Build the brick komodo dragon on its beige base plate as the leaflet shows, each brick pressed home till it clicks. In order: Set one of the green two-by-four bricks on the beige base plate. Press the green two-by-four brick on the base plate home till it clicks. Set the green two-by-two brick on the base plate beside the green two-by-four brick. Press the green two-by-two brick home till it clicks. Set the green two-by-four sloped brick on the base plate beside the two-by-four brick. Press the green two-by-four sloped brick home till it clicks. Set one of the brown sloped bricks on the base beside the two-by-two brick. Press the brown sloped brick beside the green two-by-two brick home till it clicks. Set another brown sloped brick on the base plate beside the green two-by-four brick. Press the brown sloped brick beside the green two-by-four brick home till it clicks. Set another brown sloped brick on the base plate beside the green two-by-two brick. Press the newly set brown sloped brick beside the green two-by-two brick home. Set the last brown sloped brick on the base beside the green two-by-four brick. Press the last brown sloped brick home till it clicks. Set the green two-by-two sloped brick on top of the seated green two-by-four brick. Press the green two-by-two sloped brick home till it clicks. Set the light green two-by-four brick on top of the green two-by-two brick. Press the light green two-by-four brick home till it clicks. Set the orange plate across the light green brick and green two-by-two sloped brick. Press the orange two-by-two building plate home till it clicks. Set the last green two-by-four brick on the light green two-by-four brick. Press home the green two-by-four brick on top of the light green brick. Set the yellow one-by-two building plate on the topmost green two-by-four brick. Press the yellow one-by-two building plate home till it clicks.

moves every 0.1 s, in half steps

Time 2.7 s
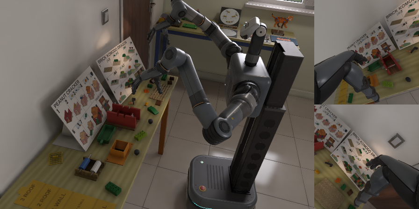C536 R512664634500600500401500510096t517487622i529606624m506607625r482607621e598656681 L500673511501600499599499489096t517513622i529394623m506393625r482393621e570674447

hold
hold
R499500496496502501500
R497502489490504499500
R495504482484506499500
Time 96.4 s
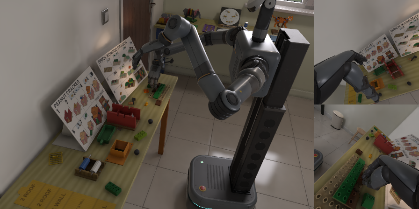C536 R511736620500600499468499405000t515539623i524550624m506551624r487541561e596669675 L501640511501600499599499489096t517513622i529394623m506393625r482393621e570641447

R503530503
R503532505t501504499
R504528507i500502501
R504512507
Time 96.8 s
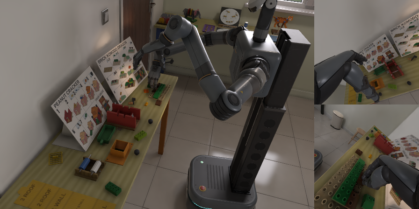C536 R511736620500600499468499405000t515539624i524549623m506550624r487541561e596669674 L501640510500600499599499489096t517513622i529394623m506393625r482393621e570641447

R504496507
R503486503t501503499
R502478501
R500468500t501498499i500504500m500504500r500500502e500480508
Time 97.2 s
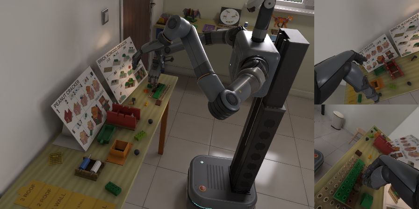C536 R511732621501600500468500405000t515539623i524551625m506551624r487541561e597668675 L500640511501600499599499489096t517513622i529394623m506393625r482393621e570642447

R500464500t501490500i501513501m500513501r500499504
R500478500t500484501i502516501m500518501r500499505
R500494500t500486501i501513500m500514500r500499504
Ri501508499
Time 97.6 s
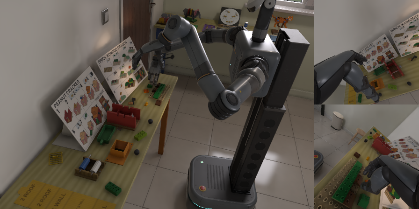C536 R511728621501600500468500405026t516525624i525567625m506568624r487540566e597665677 L500640511501600499599499489096t517513622i529394623m506393625r482393621e570641447

Rt501497500m500503500
Ri500502500
R501500496t500498500i500503500m500503500
R501500490499502502500t500495500i501505500m500506500
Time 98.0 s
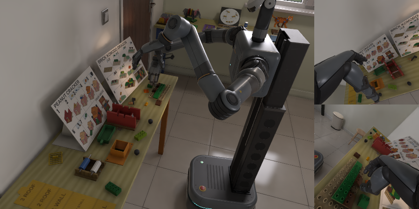C536 R511728620500600500468500405033t517522624i526571624m506571624r487540567e597665677 L500640511501600499599499489096t517513622i529394623m506393625r482393621e570641447

R502500488m500505500
Ri500503500
hold
hold
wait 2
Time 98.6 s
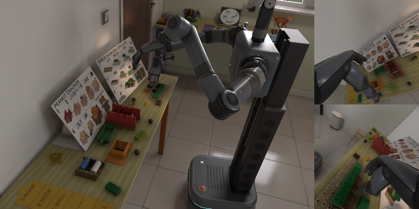C536 R511728619500600499467499405040t517519624i526575624m506576625r487540567e597665677 L500640511501600499599499489096t517513622i529394623m506393625r482393621e570641447

R500512500
R500538500
R500550500
R500538500
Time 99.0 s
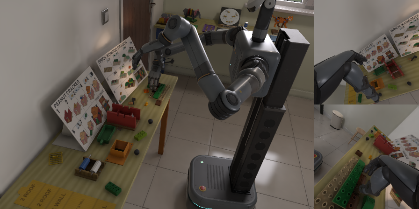C536 R511736619500600499467499405040t517519624i526575624m506576625r487540567e597668675 L500641511501600499599499489096t517513622i529394623m506393625r482393621e570641447

R500520500
R501510498
R500506500
hold
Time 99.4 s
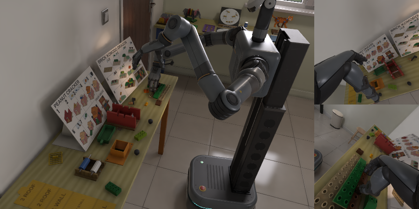C536 R511738619500600499467499405040t517519624i526575624m506576625r487540567e597670674 L500640511501600499599499489096t517513622i529394623m506393625r482393621e570641447

hold
Rt500504500i500498500m500498500
Rt500506500i500496500m500495500
Rt500506500i500496500m500495500
Rt500505500i500496500m500495500
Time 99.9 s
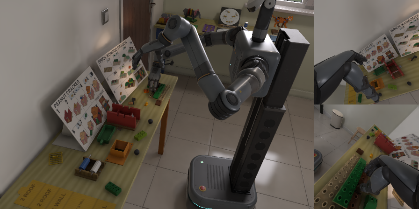C536 R511738619500600499467499405031t517524624i526572624m506571625r487540567e597670674 L500640511501600499599499489096t517513622i529394623m506393625r482393621e570641447

Rt500504500i500496500m500495500
Rt500499500i500501500m500495500
Rt500499500i500501500m500495500
Rm500495500
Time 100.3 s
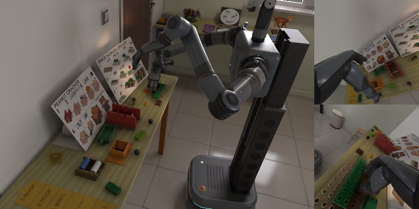C536 R511738619500600499467499405028t517524624i526572625m506566625r487540567e597670674 L500641511501600499599499489096t517513622i529394623m506393625r482393621e570641447

Rm500494500
Rt500507499i500498500m500498499
R502502501t501518495i499492498m500494496r500501498
Rt503528491i499488497m500489494r500500497
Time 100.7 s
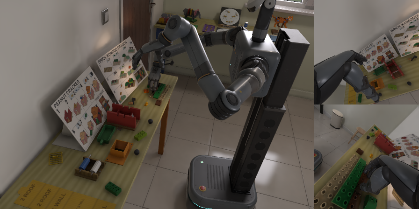C536 R511738619500600499467499405026t517525624i526569624m506566625r487540566e597670674 L500641511501600499599499489096t517513622i529394623m506393625r482393621e570641447

Rt503527491i499489497m500486494r500500497
Rt502519494i499493498m500488495r500500497
Rr500500497
Rr500500497
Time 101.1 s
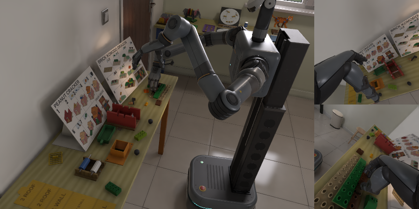C536 R511738619500600499467499405025t516526623i526569624m506566625r487540562e597670674 L500641511501600499599499489096t517513622i529394623m506393625r482393621e570641447

Rt502519495r500500497
hold
Rr500501497
R500498500
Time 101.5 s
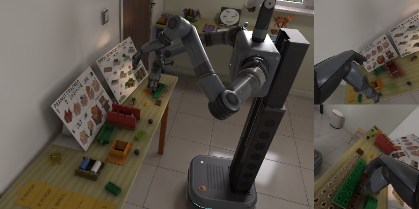C536 R511738619500600499467499405025t516526623i526569624m506566625r487541559e597670674 L500640511501600499599499489096t517513622i529394623m506393625r482393621e570641447

R499498498499498498500
R495500496494496498500r500501499
hold
R498502499
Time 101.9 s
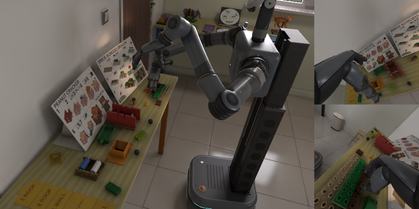C536 R511738619501600497469497405025t516526623i526569624m506566625r487542557e596670674 L500641511501600499599499489096t517513622i529394623m506393625r482393621e570641447

R498502499500498500500
R496502499t503520494i499492498r500501500
R499502498501502498500
R503502497501504498500
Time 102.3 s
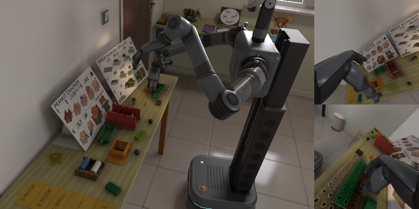C536 R510738618501600497469497405025t517526623i526569624m506566625r486543557e595671673 L500640511501600499599499489096t517513622i529394623m506393625r482393621e570641447

R506502500500500500500t503523493i499490498m500486495
R505502506500496500500t503526492i499489498m500485494
R500502506500500500500t503527491i499488497m500484493
R496504505500506500500
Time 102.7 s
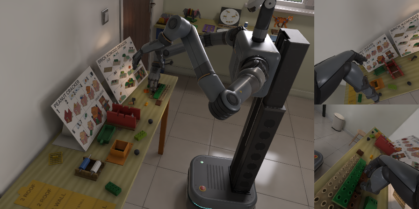C536 R511738619501600497469497405024t517527623i526569624m506566625r486543557e596671673 L501640511501600499599499489096t517513622i529394623m506393625r482393621e570641447

R495504503500504500500
R496504499500498500500
R499504498
R502504499
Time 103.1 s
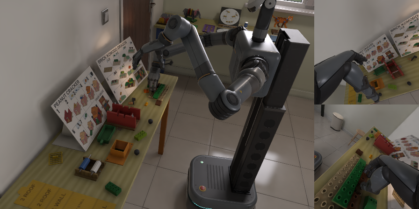C536 R510738619500600496469497405024t517527623i526569624m506566625r486543557e596671673 L501640511501600499599499489096t517513622i529394623m506393625r482393621e570641447

R502508501
R502512501501500498500
R502518501
R502524501
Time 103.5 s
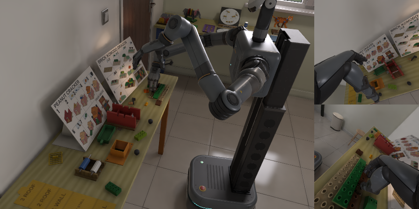C536 R510738619500600496469497405024t517527623i526569624m506566625r486543557e596671673 L501640510501600499599499489096t517513622i529394623m506393625r482393621e570641447

R502524501
Rt503528490m500486494
R502518501
R502510501
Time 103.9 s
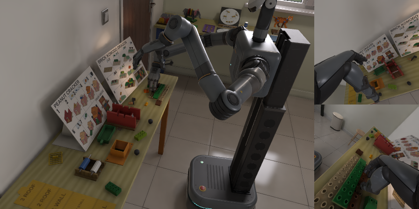C536 R510738619500600496469497405024t517527623i526569624m506566624r486543557e596671673 L501640511501600499599499489096t517513622i529394623m506393625r482393621e570642447

R502510501
R502510501
hold
hold
R502504501
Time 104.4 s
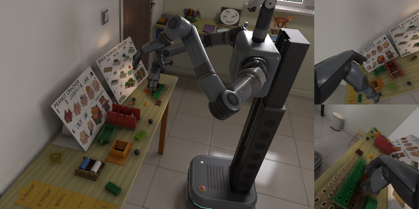C536 R510738619501600496469497405024t517527623i526569624m506566625r486543557e596671673 L501640511501600499599499489096t517513622i529394623m506393625r482393621e570641447

R502500501t502520494i499491498m500489496
Rt501507499i500497500m500496499
Rt500499500i500501500m500501500
Rt500499500
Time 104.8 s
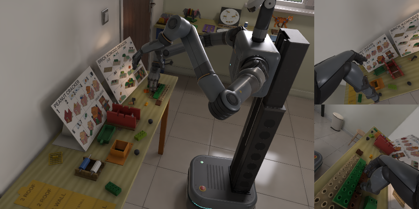C536 R511738619501600497469497405027t516526623i526571625m506567625r486543557e596671673 L500640511501600499599499489096t517513622i529394623m506393625r482393621e570641447

Rt500498500i500501500m500502500
Rt500498500i500502500m500503500
Rt500494500i500504500m500507500r500499501
Ri500505500r500499505
Ri500502500r500497507
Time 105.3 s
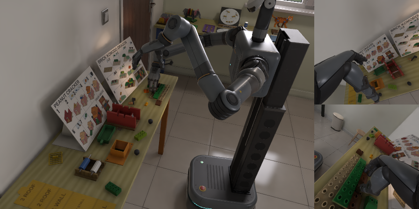C536 R511738619501600497469497405037t516521623i526575625m506573625r487542558e596671673 L500640511501600499599499489096t517513622i529394623m506393625r482393621e570641447

Ri500499500m500501500r500498507
R500496500i500498500r500499505
R499486498
R499474498t501503500i500498500m500497500r500500502
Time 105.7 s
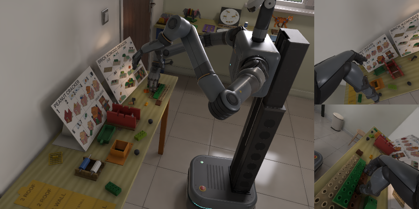C536 R510737619501600497469497405038t516519623i526574625m506574625r487540566e596670674 L500641511501600499599499489096t517513622i529394623m506393625r482393621e570641447

R499472498502500501500t501509500i499492500m500491500r500500501
R499476498t500511500i499488500m500489500
R497484497504500501500t500503500i500498500m500498500e494486505
R497492497t501511498i500495499m500495498r500500498
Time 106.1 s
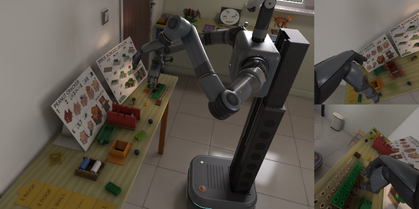C536 R510732618501600498469499405021t517528623i525565625m506565625r487540567e595668675 L500640511501600499599499489096t517513622i529394623m506393625r482393621e570642447

R501498498502500501500t500502500i500497500m500497500r500501500
Rt500502500r500500501
Rt500503499i500498499m500498499r500500501
R499500502t501513496i499493498m500494497r500500497
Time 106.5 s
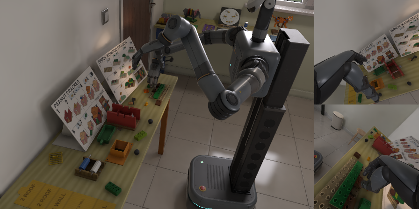C536 R510732618500600499469499405013t517532623i525562624m506562624r487540567e595667675 L500640511501600499599499489096t517513622i529394623m506393625r482393621e570642447

Rt500502501i500496500m500496500r500500499
Ri500499501r500500501
Rt499497502i500499501m500498502
Rt500502501i500496501m500496501
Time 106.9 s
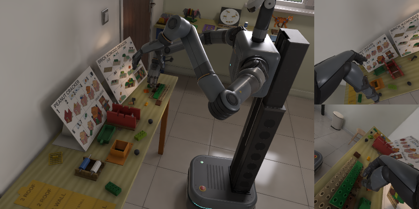C536 R510732618500600499469499405006t517535623i525559624m506558624r487540567e595667675 L500641511501600499599499489096t517513622i529394623m506393625r482393621e570642447

Rt500504500m500495500
Rt500505500i499494500m500495500
Ri500496499m500498499
Rt501509497i499493498m500495498r500500499
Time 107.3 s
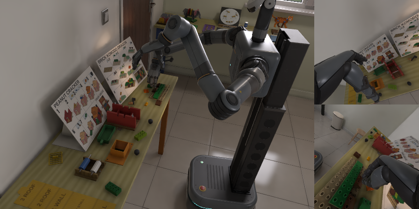C536 R510732618500600499469499405000t517540624i524553625m506552625r487540567e595667675 L500641511501600499599499489096t517513622i529394623m506393625r482393621e570642447

R500508500t502519492i499489495m500491495r500500497
R500516500t502520491i499489495m500491495
R502524501t501510496i499493497m500496498r500500497
R502528499t501502500i500497499m500500501r500500497
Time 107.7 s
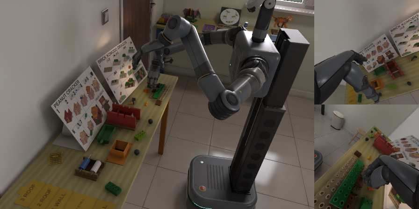C536 R510734618500600499469499405000t516543622i524551624m506549623r487540564e595669674 L500640511501600499599499489096t517513622i529394623m506393625r482393621e570642447

R502530501t501500500i500499500m500501501r500500497
R501538502t501501499r500500497
R503540505i500502501r500501498
R504536507t501504498
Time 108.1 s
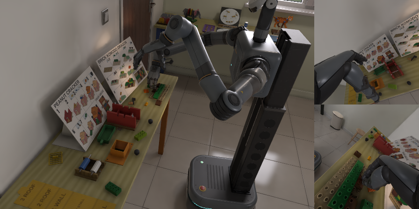C536 R510735617499600498469498405000t516538623i523547623m506550624r487541560e594669673 L502640510500600499599500489096t517513622i529394623m506393625r482393621e570642447

R503520509r500500501
R503504509t501504499i500505502r500500501
R504496507
R504492507
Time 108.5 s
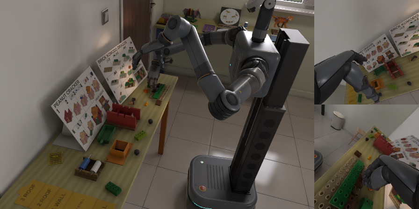C536 R510734618501600499469499405000t516539623i524552625m506550624r487541561e595669674 L500641511501600499599499489096t517513622i529394623m506393625r482393621e570642447

R505494510
R505500512i500499499
R503514509t500503499
R501526504
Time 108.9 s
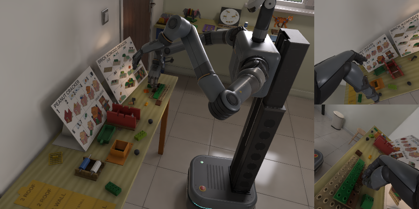C536 R511735620500600499469499405000t516540623i524552624m506551624r487541561e596669675 L500640511501600499599499489096t517513622i529394623m506393625r482393621e570642447

R500528500i500499500
R501530502
R503530505
R502528507
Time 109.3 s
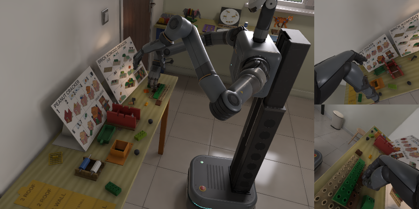C536 R510736619499600499469499405000t515539623i524548623m506551624r487541561e596670674 L501640510500600499599500489096t517513622i529394623m506393625r482393621e570642447

R502512507t503513496i500499500m500495498r500500501
R502496507t504522491i500494497m500491495r500500499
R503486505t504525489i499490495m500490494r500501498
R501476502t504523490i499490495
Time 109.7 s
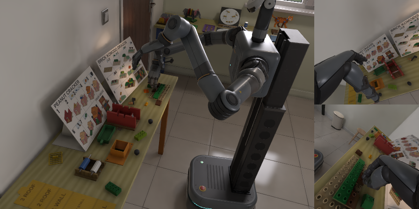C536 R511735620501600499469499405000t515543622i524550624m506549623r487542560e596669675 L500641511501600499599499489096t517513622i529394623m506393625r482393621e570642447

R500466500t503513495i500496498m500498497r500500501
R500466500t502495500i501507500m500511501r500499504
R500478500t501481502i502520502m500515501r500499506
Rt501480502i501514501m500517501r500499505
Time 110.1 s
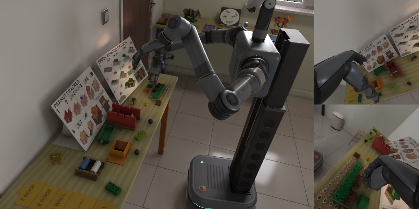C536 R511728620500600499469499405005t517537622i525559624m506558624r487541563e597666676 L500640511501600499599499489096t517513622i529394623m506393625r482393621e570642447

Rt500486501i501511500m500512501r500499504
hold
hold
R499486502500502500500e498484506
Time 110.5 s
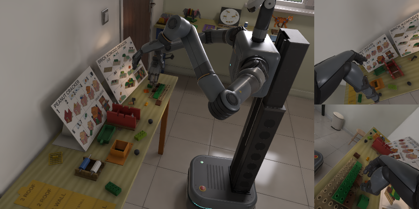C536 R511728620500600499469499405029t517524623i526569624m506570625r487540567e597666676 L500640511501600499599499489096t517513622i529394623m506393625r482393621e570642447

R497472510t500494500i501506500m500505500e502480509
R495470538500508500500t500492500i501508500m500508500
R494480569500514500500
R491496587500516500500
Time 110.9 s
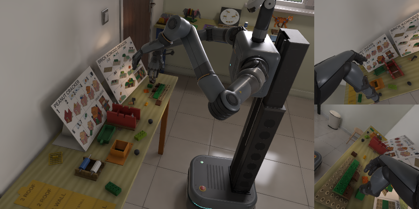C536 R510723628500600499463500407043t517517623i526577624m506577625r487540567e599662679 L500641510501600499599499489096t517513622i529394623m506393625r482393621e570642447

R489512593500516500500
R489526584500516500500i500501500
R491534571500514500500
R496532543500510500500
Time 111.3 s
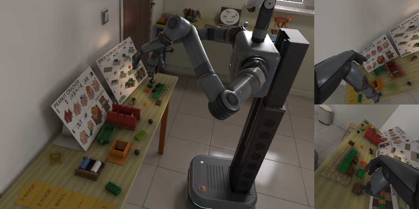C536 R508728646500600499453499412046t517516623i526578624m506578625r487540567e602662680 L500640511501600499599499489096t517513622i529394623m506393625r482393621e570642447

R499528516
R501518504502502501500
R500506500
hold
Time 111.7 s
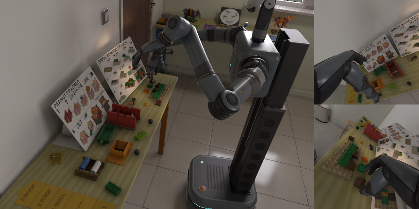C536 R507732649500600499450500413046t517516623i526578624m506578625r487540567e603664680 L500641511501600499599499489096t517513622i529394623m506393625r482393621e570642447

hold
R501510498
R501520498
R500530500
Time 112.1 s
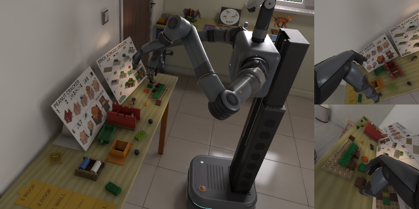C536 R508734648500600499450500413046t517516623i526578624m506578625r487540567e602665679 L500640511501600499599499489096t517513622i529394623m506393625r482393621e570642447

R499532502e493508494
R500528500
R501520498500502500500
R502514501
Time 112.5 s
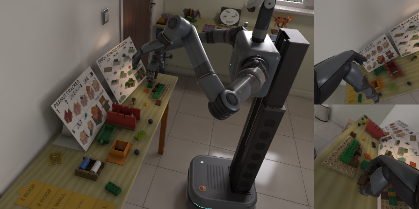C536 R507740648500600499450500413046t517516623i526578624m506578625r487540567e601667678 L500641511501600499599499489096t517513622i529394623m506393625r482393621e570642447

R500508500
hold
R500500500
Rt500503500i500498500m500497500
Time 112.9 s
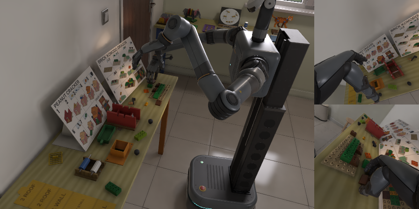C536 R507741649500600499450500414046t517516623i526578624m506578625r487540567e601667678 L500641511501600499599499489096t517513622i529394623m506393625r482393621e570642447

Rt500505500i500495500m500495500
Rm500495500
Rt500504500i500496500m500495500
Rt500504500i500496500m500495500
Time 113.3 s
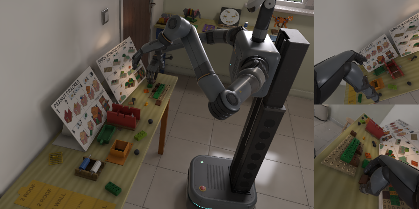C536 R507741649500600499450500414035t517521623i526573624m506571625r487540567e601667678 L500641511501600499599499489096t517513622i529394623m506393625r482393621e570642447

Ri500496500m500495500
Rt500503500i500496500m500495500
Rt500504500i500496500m500497500
Rt500499500i500496500m500500499
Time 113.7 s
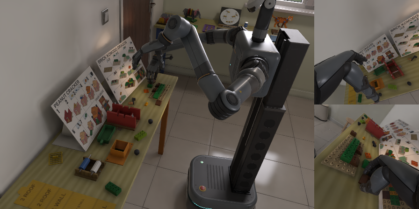C536 R507741649500600499450500414028t517523624i525568625m506568625r487540567e601667678 L500640511501600499599499489096t517513622i529394623m506393625r482393621e570642447

Ri500496500
Rt501506499i500499500m500496499r500500499
Rt502519496i500495499m500491498r500500497
Rt503528492i499490497m500487496
